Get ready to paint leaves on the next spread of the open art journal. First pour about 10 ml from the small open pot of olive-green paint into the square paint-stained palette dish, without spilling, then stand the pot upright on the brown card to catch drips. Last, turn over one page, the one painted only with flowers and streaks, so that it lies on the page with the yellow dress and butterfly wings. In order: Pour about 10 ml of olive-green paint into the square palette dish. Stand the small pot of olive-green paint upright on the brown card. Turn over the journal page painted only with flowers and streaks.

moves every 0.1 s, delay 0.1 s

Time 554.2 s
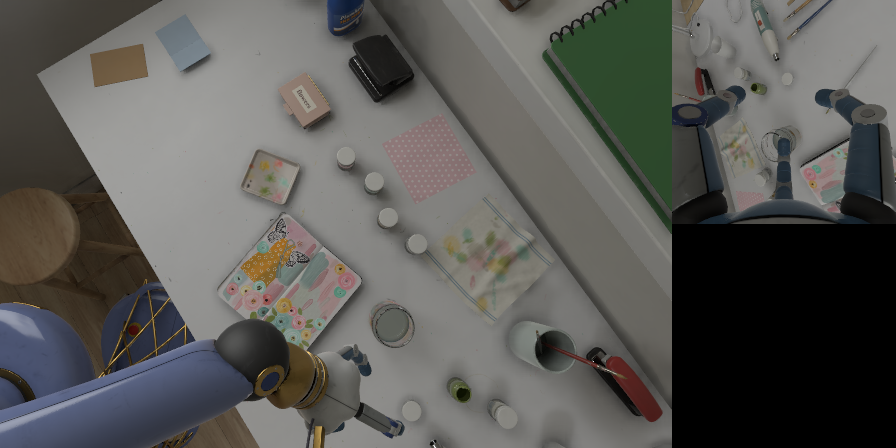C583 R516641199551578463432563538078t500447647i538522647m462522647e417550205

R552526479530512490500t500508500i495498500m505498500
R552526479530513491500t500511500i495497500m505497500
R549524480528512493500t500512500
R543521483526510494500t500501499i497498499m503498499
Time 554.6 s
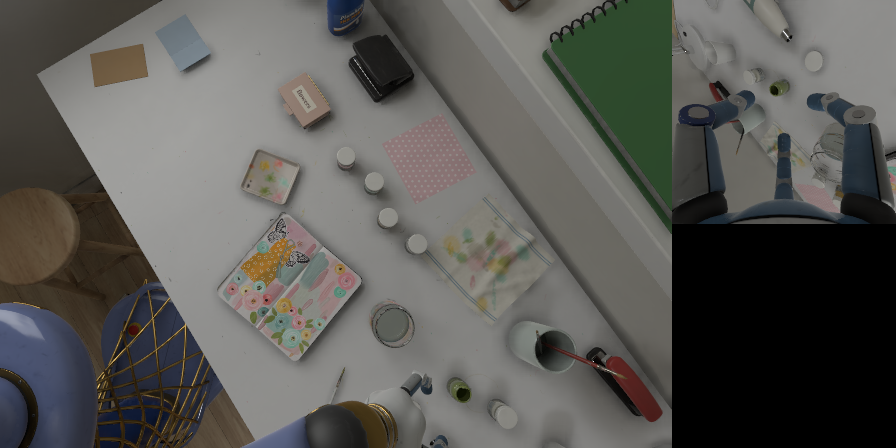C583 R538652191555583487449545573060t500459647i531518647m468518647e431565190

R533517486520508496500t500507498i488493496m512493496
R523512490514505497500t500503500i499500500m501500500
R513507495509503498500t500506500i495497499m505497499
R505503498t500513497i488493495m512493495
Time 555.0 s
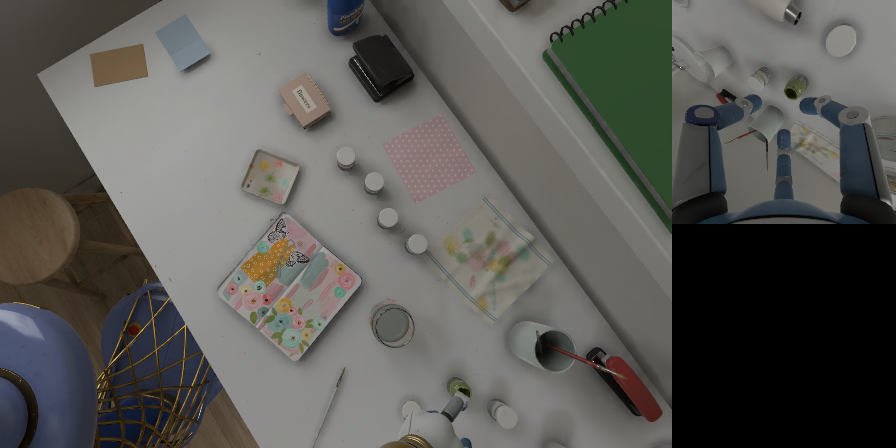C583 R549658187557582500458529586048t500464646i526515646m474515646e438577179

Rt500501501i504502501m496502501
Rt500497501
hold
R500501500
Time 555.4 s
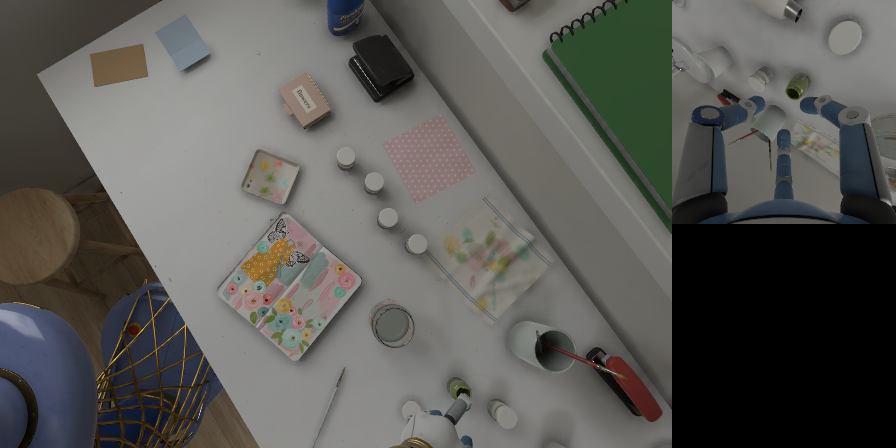C583 R549658187557582500458529586051t500466646i528516646m471516646e438578179

R503507502
R507513505
R510518507
R511522508
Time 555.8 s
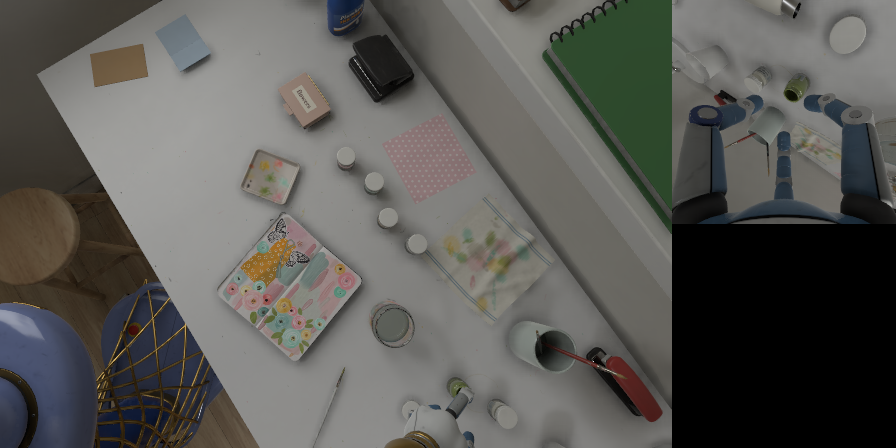C583 R552663189557582501458528586053t500465646i530517647m470517647e440584180

R510519506
R507513505
R503506503
hold
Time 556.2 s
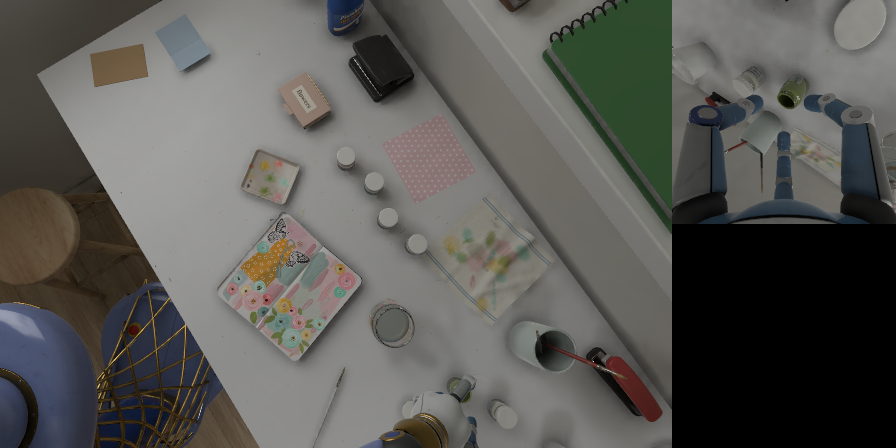C583 R555670191557582501458528586053t500465646i530517647m470517647e443591183

hold
hold
hold
R504508500
R507516501
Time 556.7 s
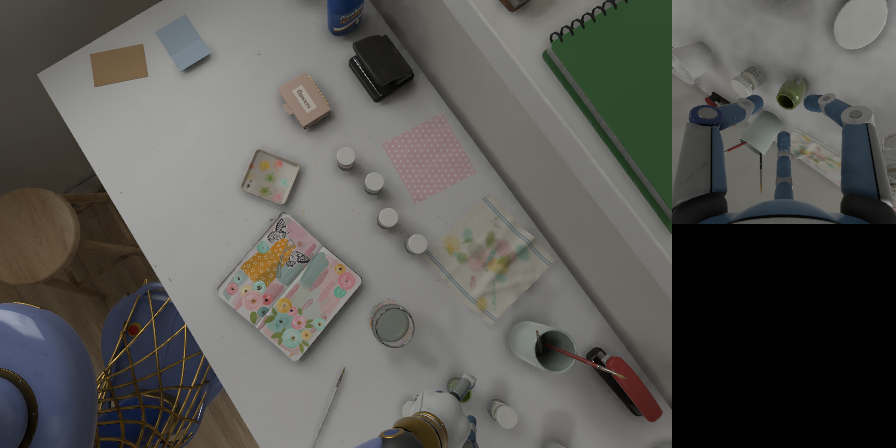C583 R555671191557582501458529586053t500465646i530517647m470517647e443593183

R507519502
R506516501
R504515500
R503514500
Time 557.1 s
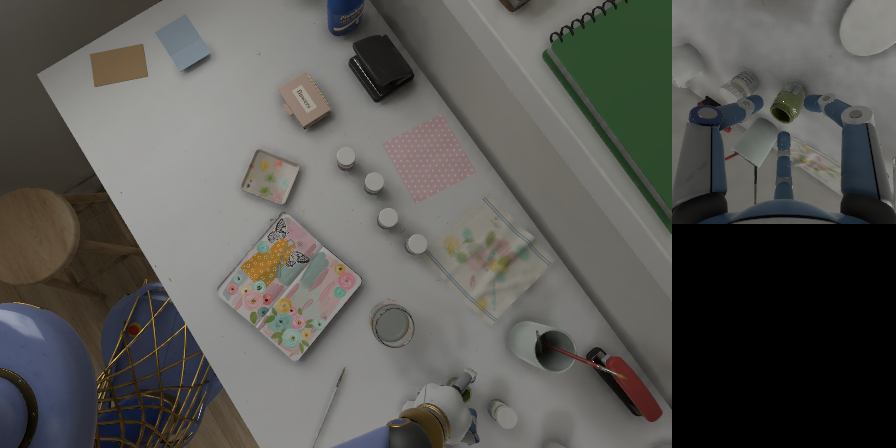C583 R558678191557582501458528586053t500465646i530517647m470517647e445603184

R502508500
hold
R500500500
Rt500502500i498499500m502499500
Rt500508500i493496500m507496500
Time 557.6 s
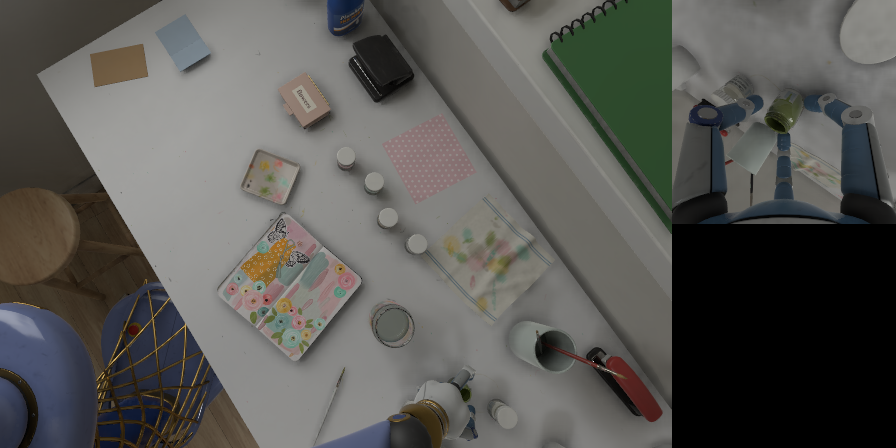C583 R559680192557582501458529586053t500465646i530517647m470517647e445605185

Rt500511500i490494500m510494500
Rt500512500i490494500m510494500
Rt500504500i498499500m502499500
Rt500502498i496497497m504498497
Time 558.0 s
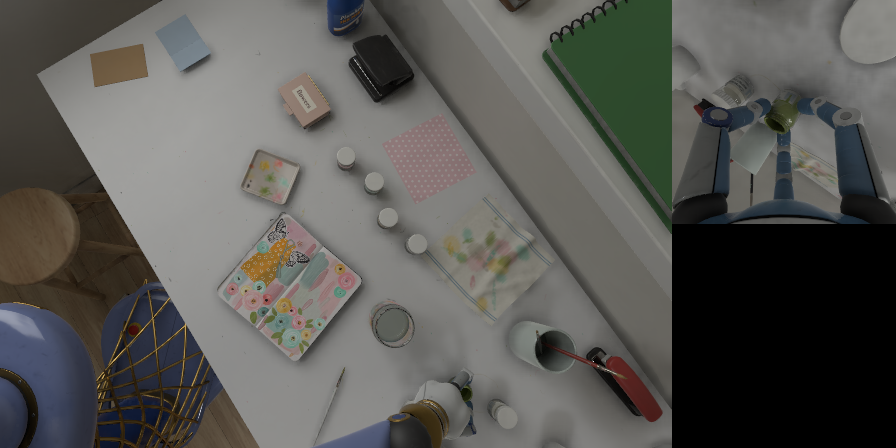C583 R559680192557582501458529586035t500474647i522513648m478513647e445605185

Rt500505496i491494495m508495495
Rt500507496i489493495m510494495
Ri491495496
Rt500507498m508496497
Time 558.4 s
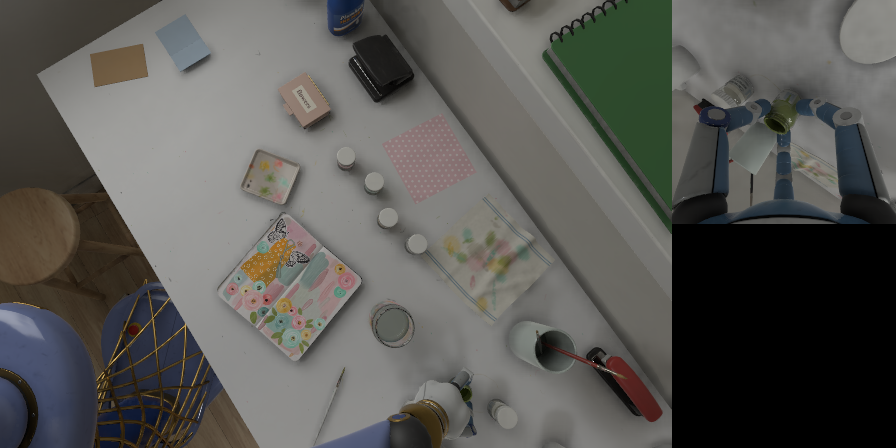C583 R559680192557582501458529586033t500474645i521512646m479512645e445605185

hold
Rm508495497
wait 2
R500490500
R500478500
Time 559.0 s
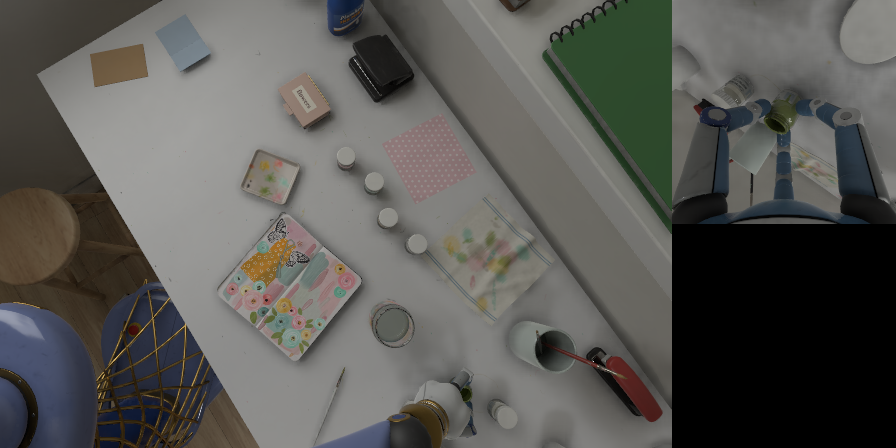C583 R559679192557582501458529586032t500475646i520511645m479512645e445604185

R500464500i494495498
R500455501
R498449503
R494449507501500501500
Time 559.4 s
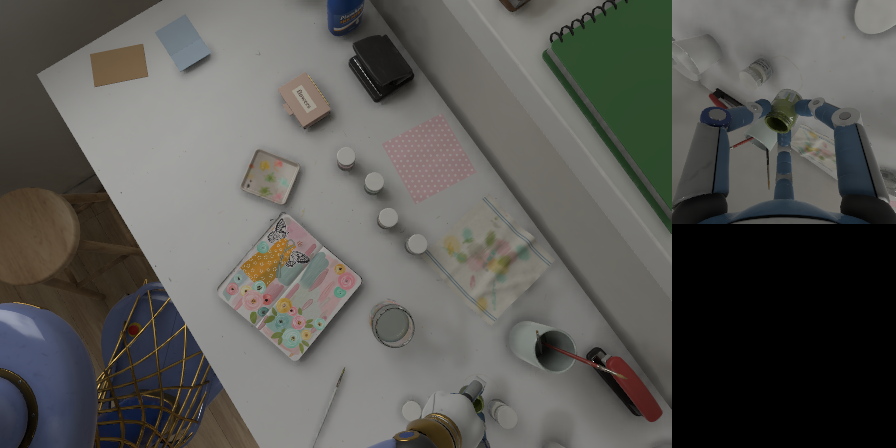C583 R558661192558582500458529586032t500475646i520511646m480512645e443592184

R483459519501500502500
R472473532502499503500m506494497
R465483539502499504500e482457507
R463489541502499504500
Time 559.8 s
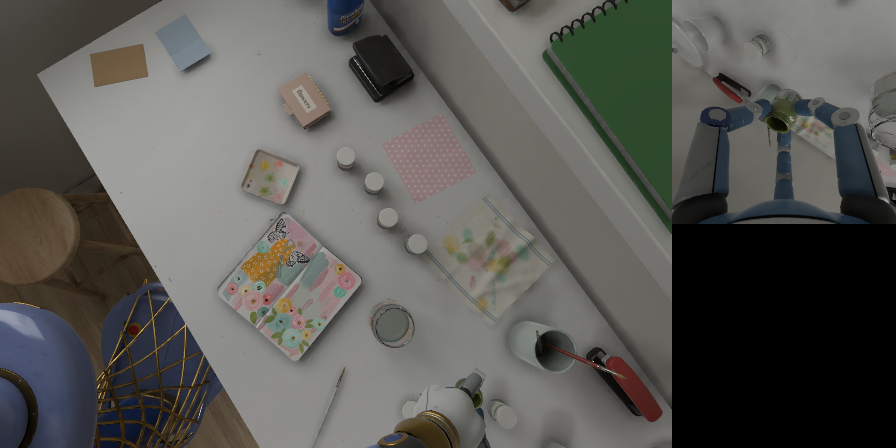C583 R547647204555584503457525587032t500475646i520511646m479512645e436573187

R463492542502499504500
R463494543502499505500
R463496542502499505500
R463497542503499504500
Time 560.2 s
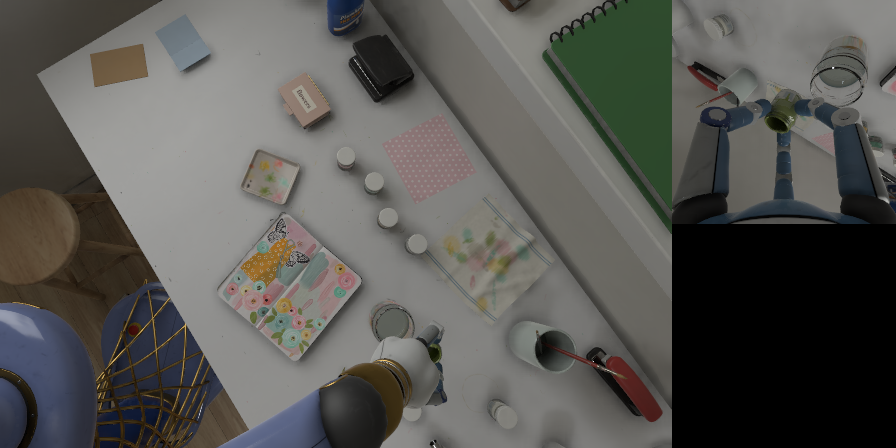C583 R531645222550586506455520587032t500475646i520511646m479511645e428560193

R462498542503499504500
R462499542502499505500
R463500543502499505500t500508497m506493497
R463500543502500505500
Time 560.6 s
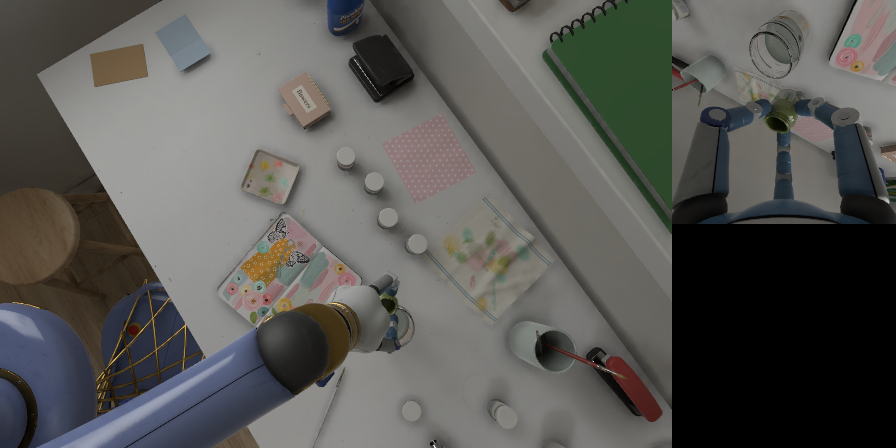C583 R514644240545589510453515587032t500475646i520511646m479511645e421553201

R463500542502500504500
R463500541502499504500
R463501541502499505500t500506498i497497498m505495498
R463503541502499504500i498497499m504496498
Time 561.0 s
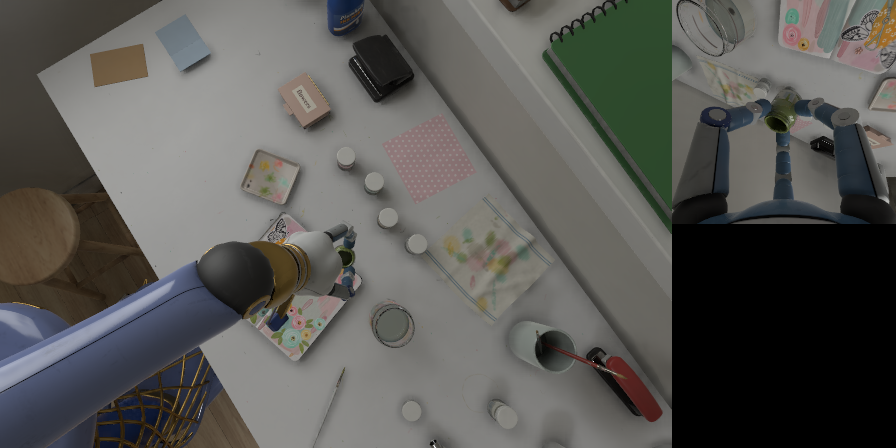C583 R498644258540591513452509587032t500475646i520511646m479511646e415549209

R463505542502499504500t500505498i499498499
R464507541502499504500
R465512540502499504500
R466518539502499504500
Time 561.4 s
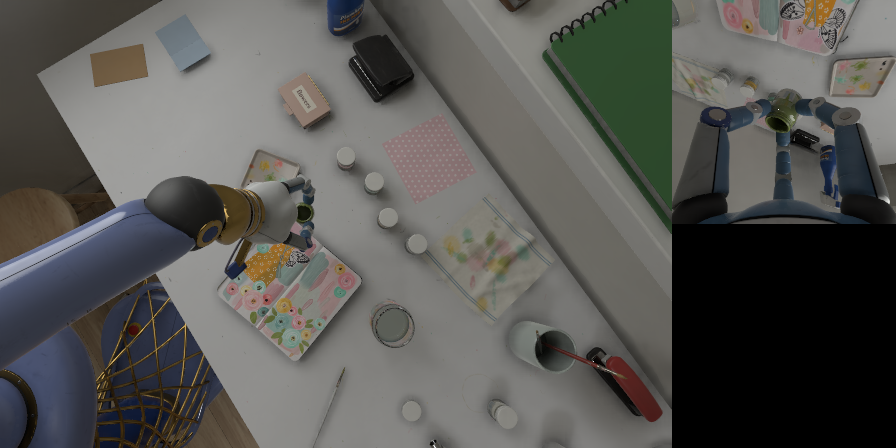C583 R481648276535592516450504587032t500475646i521511646m479511645e410549217

R468525536502500503500
R470531533502500503500
R473530530502499503500
R477526525502499503500t500506498i495496498
